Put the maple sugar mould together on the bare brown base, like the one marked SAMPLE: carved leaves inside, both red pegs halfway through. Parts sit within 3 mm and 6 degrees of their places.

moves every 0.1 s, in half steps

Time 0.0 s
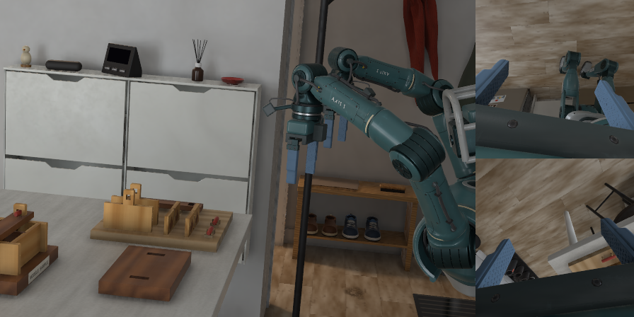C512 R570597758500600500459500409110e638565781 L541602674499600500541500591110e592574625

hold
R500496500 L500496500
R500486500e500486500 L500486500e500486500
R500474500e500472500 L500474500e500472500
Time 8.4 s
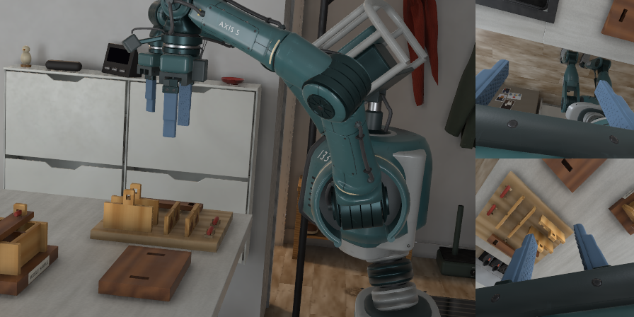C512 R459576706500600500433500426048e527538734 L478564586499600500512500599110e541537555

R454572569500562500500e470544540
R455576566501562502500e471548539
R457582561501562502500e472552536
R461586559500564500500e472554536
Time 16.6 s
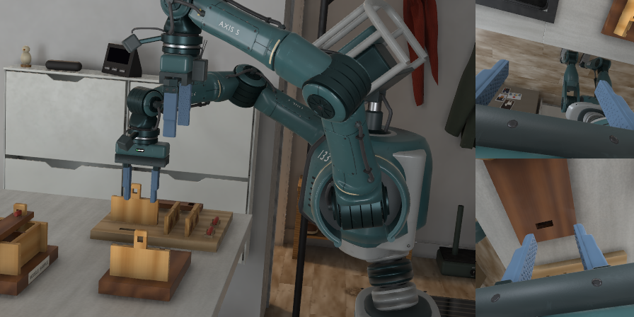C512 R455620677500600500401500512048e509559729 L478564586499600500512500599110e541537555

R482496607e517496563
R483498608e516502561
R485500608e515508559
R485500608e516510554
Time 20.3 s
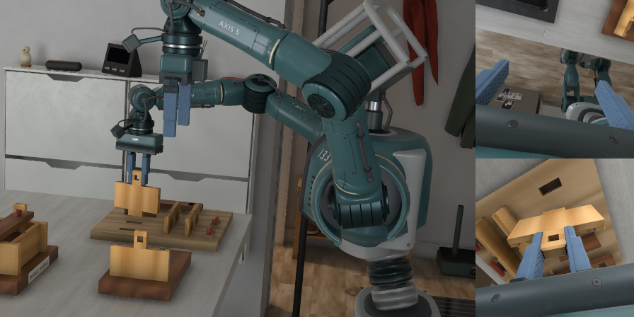C512 R446627740500600500408500540026e518567759 L478564586499600500512500599110e541537555

R515488454498570501500
R515490454498570501500
R516492453500570500500
R516494451500570500500
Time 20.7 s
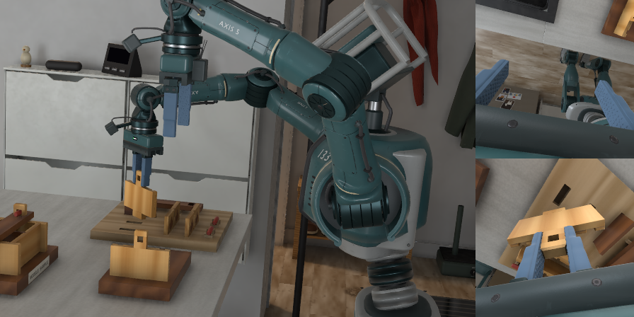C512 R449626730500600500439500580026e519563757 L478564586499600500512500599110e541537555

R514494452500570500500
R514494452500570500500
R515494454500570500500
R515496454498570501500e497494488
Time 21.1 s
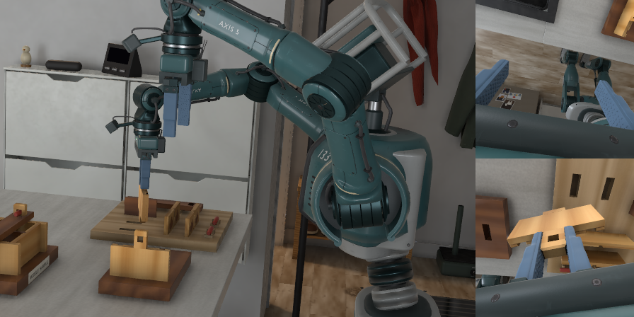C512 R452624720500600500486500599026e519559753 L478564586499600500512500599110e541537555

R515498454498570501500e496498491
R515500454499570498500e495494485
R516498451500570500500
R516498451500570500500
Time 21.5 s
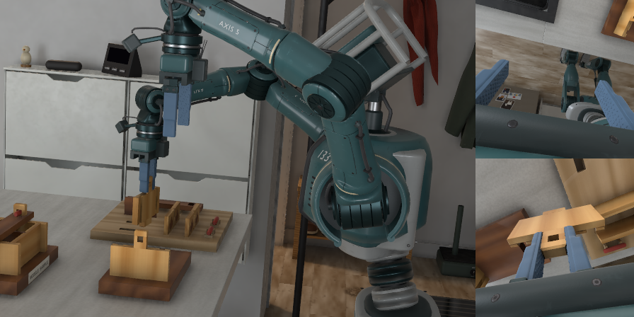C512 R455624711500600500536500593026e518557750 L478564586499600500512500599110e541537555

R516500451500570500500
R515500454500572500500e494494481
R515502454498572501500
R514502452498570501500
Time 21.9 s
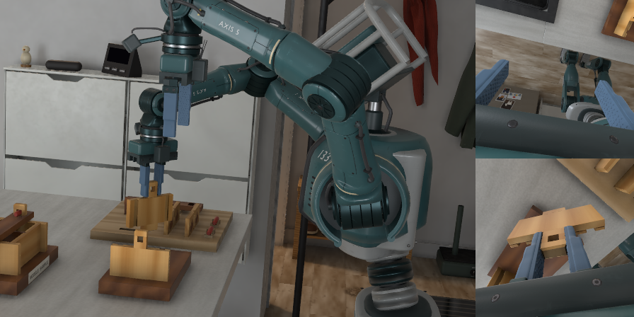C512 R458624701500600500577500563026e517555745 L478564586499600500512500599110e541537555

R516504451500570500500
R515504454500570500500
R515506454500570500500e495490469
R516510451497566499500e490500474
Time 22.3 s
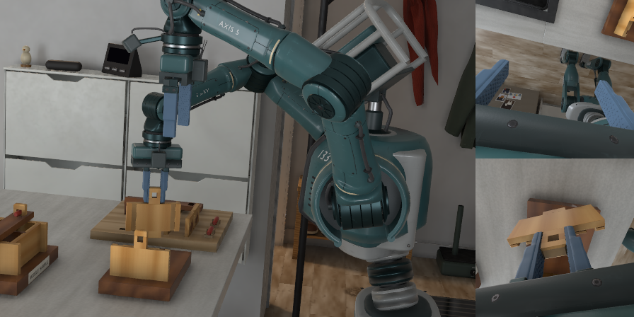C512 R462626691499600500598500518026e517551738 L478564586499600500512500599110e541537555

R515516454497554499500e490500474
R511522462500536500500e491500475
R508520474500518500500
hold
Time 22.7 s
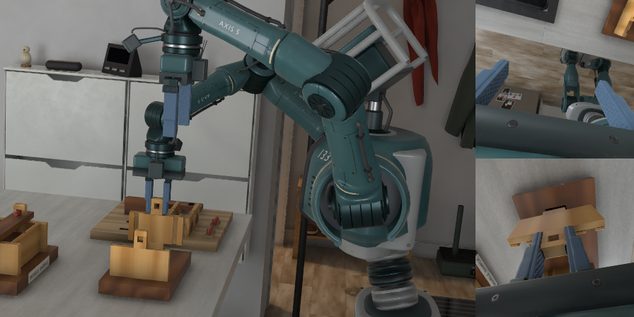C512 R464630683500600500599500489026e515551733 L478564586499600500512500599110e541537555

R502502499500502500500
hold
hold
R501506502
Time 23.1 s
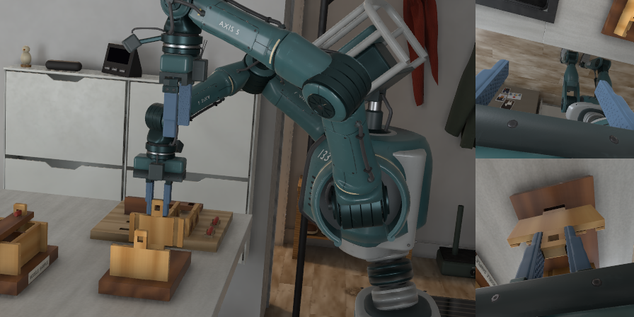C512 R464630683500600500599500488026e515551733 L478564586499600500512500599110e541537555

R502512504
R502516504
R501514502
R500512500
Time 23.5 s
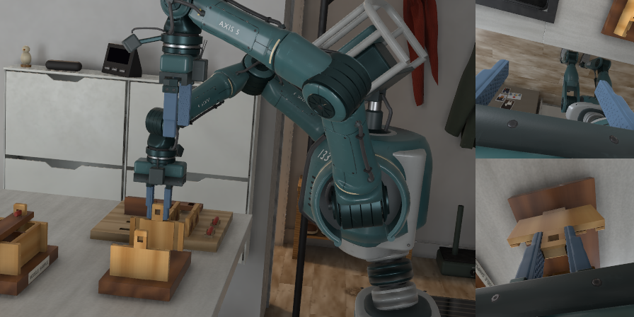C512 R465633683500600500599500488026e514552734 L478564586499600500512500599110e541537555

R500514500
R500516500
R500518500
hold
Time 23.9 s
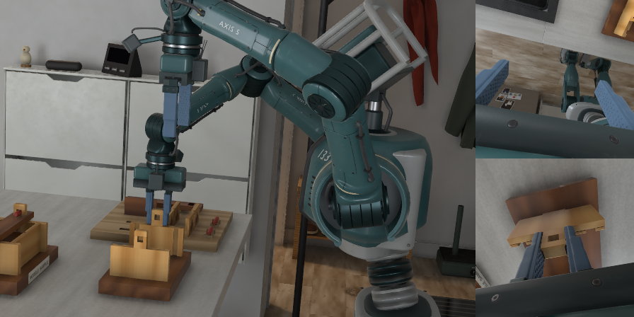C512 R465636683500600500599500488026e513554733 L478564586499600500512500599110e541537555

hold
hold
R500500500500500500514
hold
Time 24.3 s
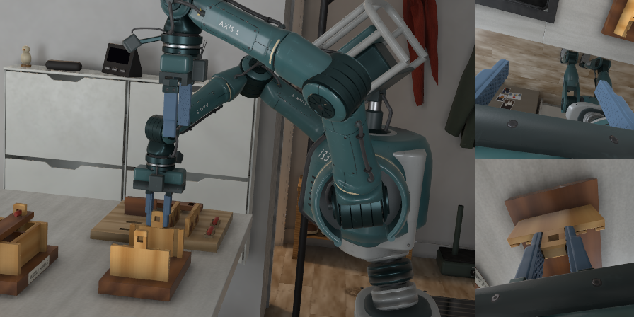C512 R465636683500600500599500488031e513554733 L478564586499600500512500599110e541537555

hold
hold
R500488500
R500468500
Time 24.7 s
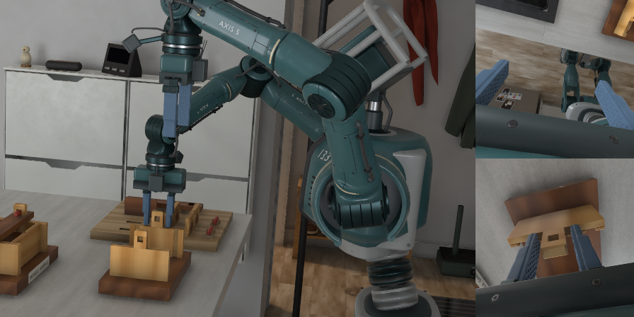C512 R465636683500600500599500488040e513554733 L478564586499600500512500599110e541537555

R499450503
R501446508
R508454527500500500492
R516470556
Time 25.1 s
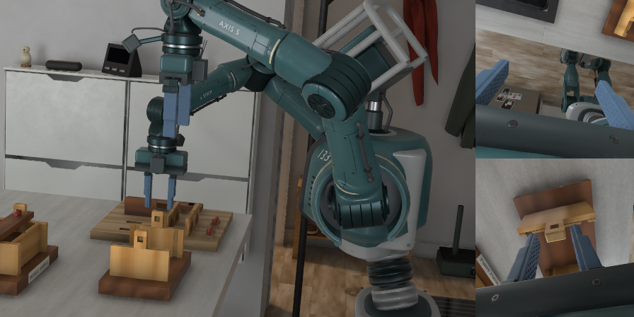C512 R465626685500600500599500488036e517550736 L478564586499600500512500599110e541537555

R522484584
R525494600
R528502606e545514591
R530506607e545536600
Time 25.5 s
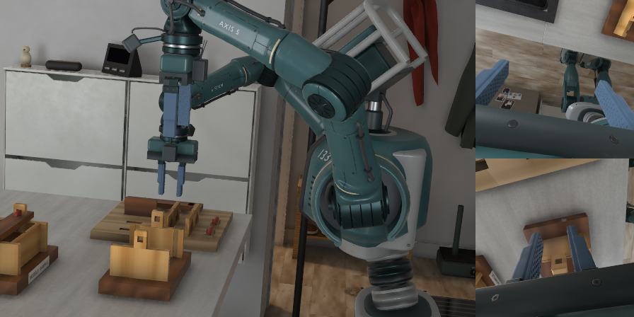C512 R470624705499600500599500488032e525549752 L478564586499600500512500599110e541537555

R530512607e546548598
R528518606e547554591
R527522604e551552580
R527528604e555556574
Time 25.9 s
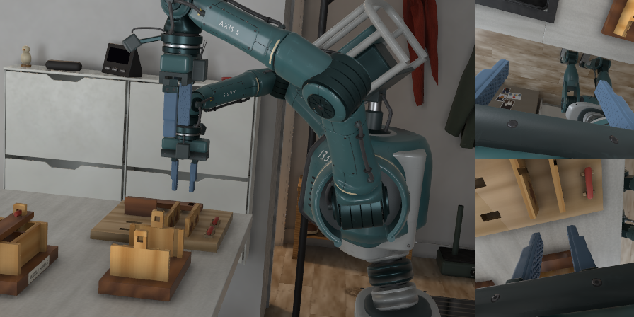C512 R476627727499600500599501488032e536560772 L478564586499600500512500599110e541537555

R528534601e555554563
R527544595499500498500e553558555
R521548576e540556541
R512548547e524540524
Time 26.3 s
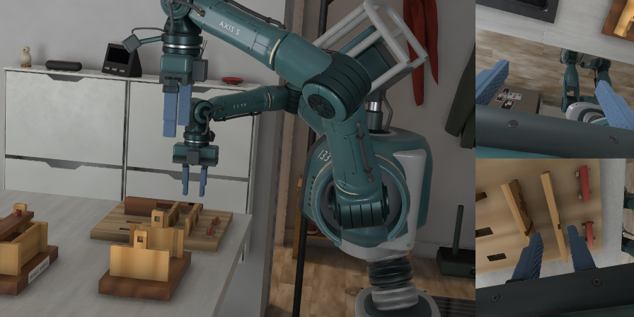C512 R481635747500600499599500488032e547572784 L478564586499600500512500599110e541537555

R505534522
R501516508
hold
R500500500
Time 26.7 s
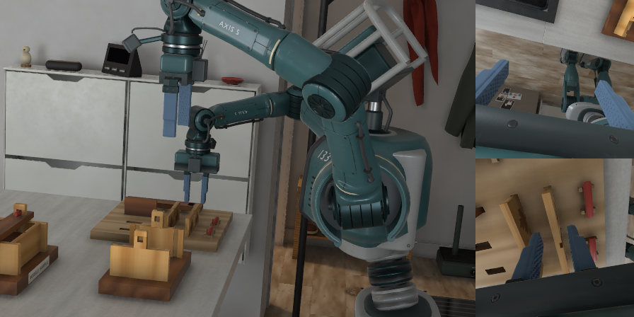C512 R482640750500600499599500488032e548575785 L478564586499600500512500599110e541537555

hold
R499508498
R501520497
R502532499
R500538500
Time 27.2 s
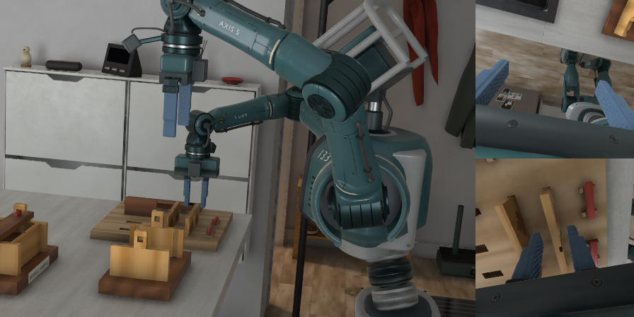C512 R482644749500600499599500489032e547576785 L478564586499600500512500599110e541537555

R500538500
R500534500e495520502
R502524499503500501468e497520503
R500512500
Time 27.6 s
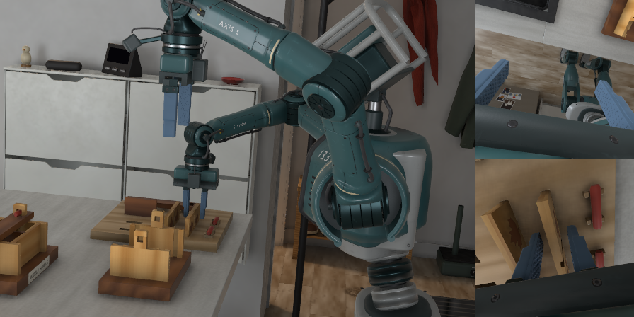C512 R482650749500600500599500488031e546579786 L478564586499600500512500599110e541537555

R500502500500500500500
hold
hold
hold
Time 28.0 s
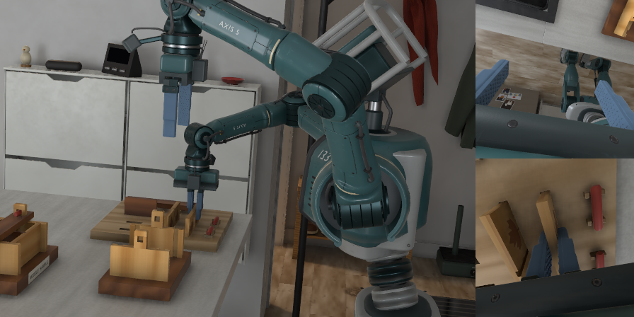C512 R482651749500600500599500488009e546580786 L478564586499600500512500599110e541537555

R500492500
R500474500
R500458496500498500500
R499446487500494500500
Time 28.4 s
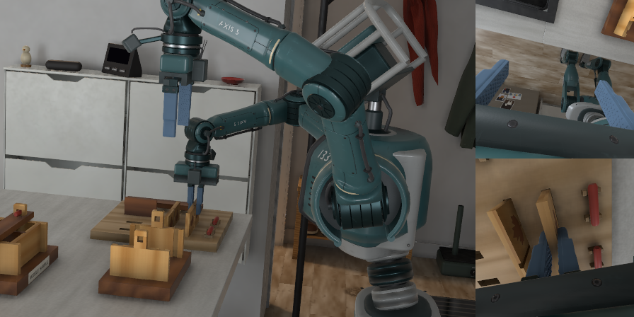C512 R482646749500600500599500489009e547579786 L478564586499600500512500599110e541537555

R497442473500480500500
R493440455500460500500
R494444442500444500500
R492450433500434500500
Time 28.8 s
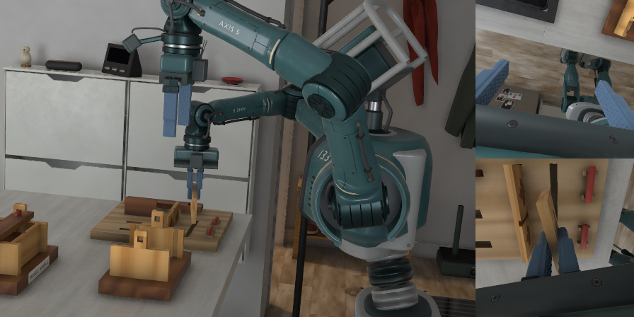C512 R481634741500600500599500515009e543574783 L478564586499600500512500599110e541537555

R492458433500428500500e465472472
R492464433500428500500e465474470
R493466431498428501500e464478468
R492468429498428501500
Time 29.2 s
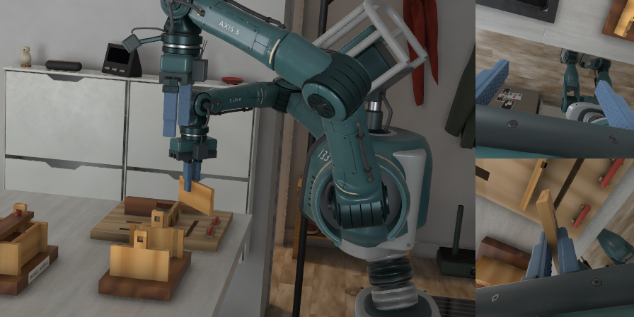C512 R480626727500600500578500562009e536569777 L478564586499600500512500599110e541537555

R492470429500428500500
R492472429500428500500
R491474427499428498500
R491476427500428500500
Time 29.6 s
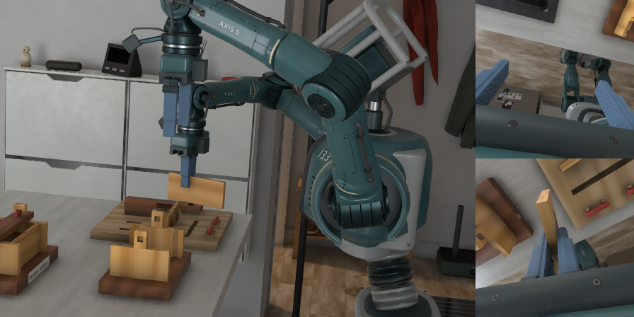C512 R478620712500600500536500593009e527566768 L478564586499600500512500599110e541537555

R493478426500428500500
R493480424498428501500e465488450
R492482424498430501500
R491484425500428500500
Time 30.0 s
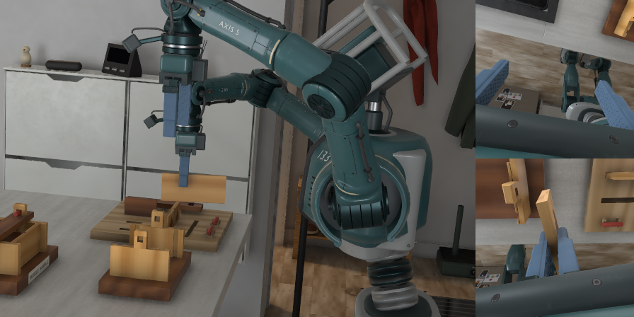C512 R477616696500600500485500599009e519564758 L478564586499600500512500599110e541537555

R492488424500428500500
R492490424500428500500
R492494423500428500500
R492498423498428501500
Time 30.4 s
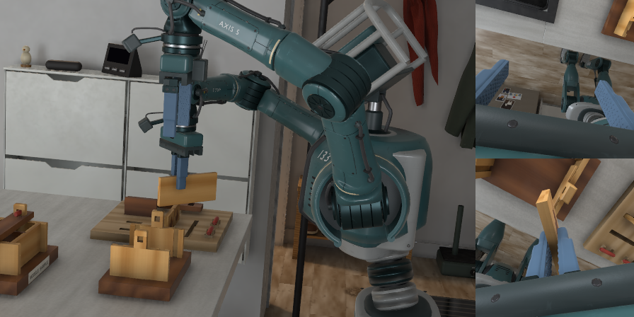C512 R475613680500600500437500577009e512564745 L478564586499600500512500599110e541537555

R492504424498428501500
R491510427500428500500
R491522427500432500500
R493538431500438500500
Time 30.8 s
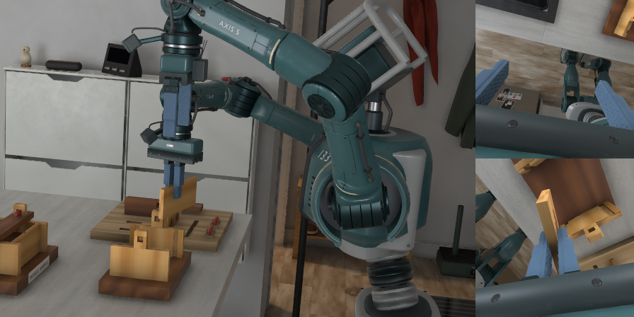C512 R473616664500600500407500536009e506568731 L478564586499600500512500599110e541537555

R496548447498452501500
R496550471499472503500
R498538490498488501500
R501518497500496500500
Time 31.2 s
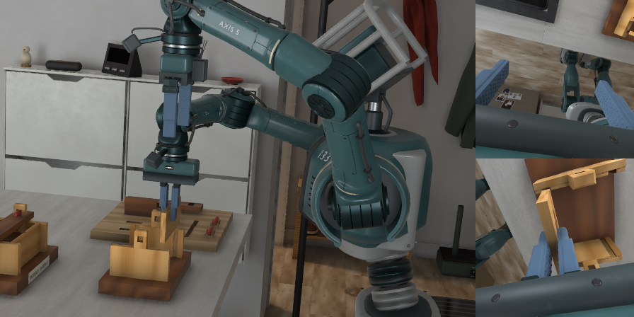C512 R473625656500600500401500512009e503574726 L478564586499600500512500599110e541537555

hold
hold
hold
R498506501
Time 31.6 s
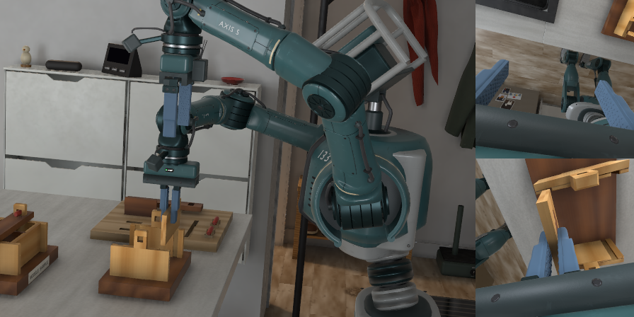C512 R473626656500600500401500512009e503574725 L478564586499600500512500599110e541537555

R496514502
R498516501
R500514500
R500514500e501498502
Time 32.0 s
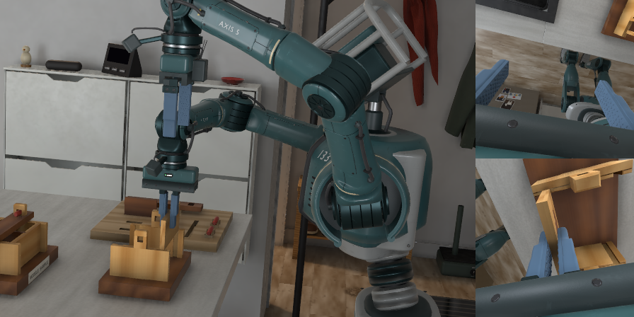C512 R472629656500600500401500512009e503575726 L478564586499600500512500599110e541537555

R500518500
R500524500
R500534500
R500538500
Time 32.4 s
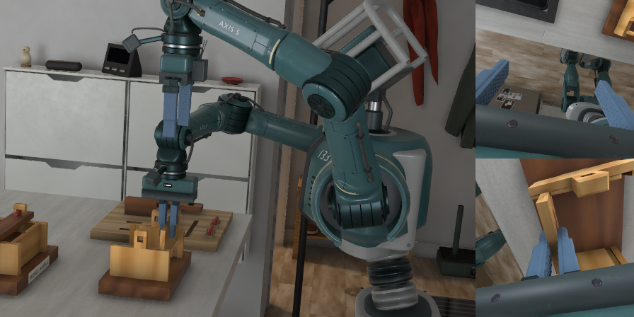C512 R472635656500600500401500512009e502577726 L478564586499600500512500599110e541537555

R500538500
R500538500
R500534500
R500528500
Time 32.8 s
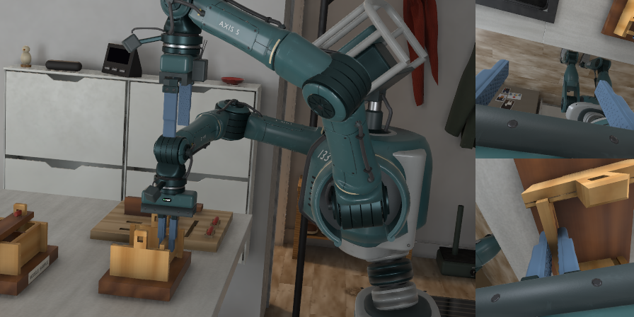C512 R472642656500600500401500512009e501581726 L478564586499600500512500599110e541537555

R500522500
R500512500
hold
hold
R500502500500500500515
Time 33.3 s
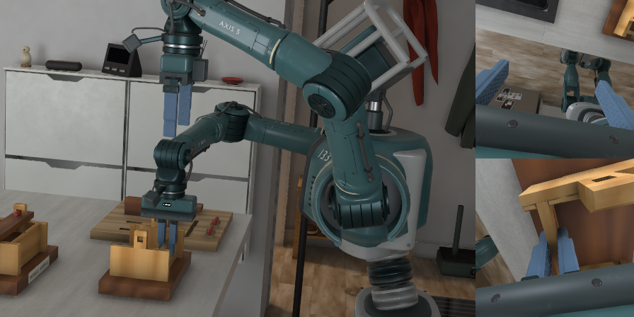C512 R472644656500600500401500512009e501582726 L478564586499600500512500599110e541537555

hold
hold
hold
hold
R500500500
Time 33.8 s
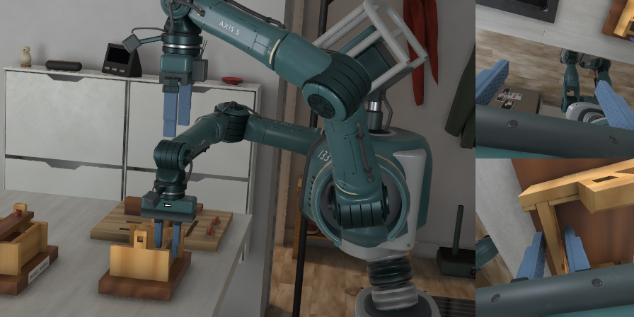C512 R472645656500600500401500512024e501582726 L478564586499600500512500599110e541537555

R500488500
R500466500
R500442504500500500508
R499426512
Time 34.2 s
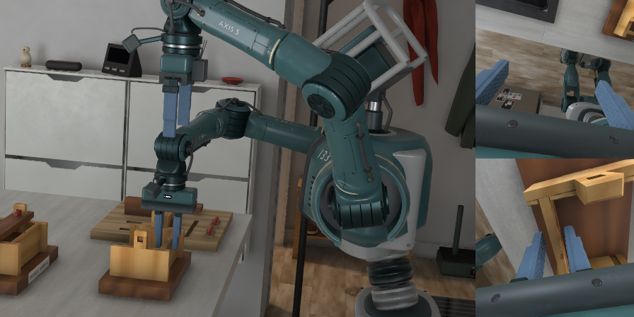C512 R472638657500600500401500512029e502579726 L478564586499600500512500599110e541537555

R497422532
R496430561
R495448588
R494468604
